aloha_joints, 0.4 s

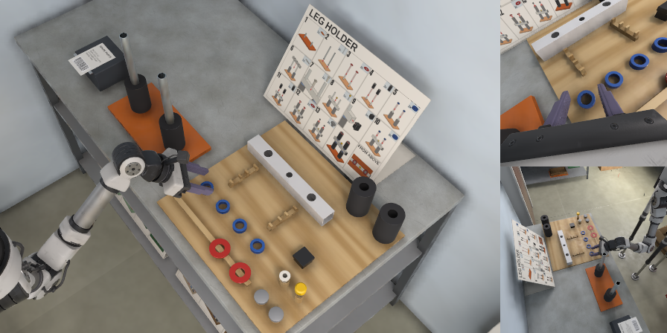R joints -80 23 68 123 134 83 19, 746 61 830, 65 -36 -67, -48 -88 0, 50. Torso joints 626. Camera 324 -583 2039, 37 41 -83, 74 -67 0
[-1.398, 0.408, 1.188, 2.138, 2.339, 1.454, 0.334, 0.46, 0.626]

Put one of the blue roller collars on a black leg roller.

[-1.436, 0.359, 1.219, 2.109, 2.358, 1.430, 0.400, 0.46, 0.626]
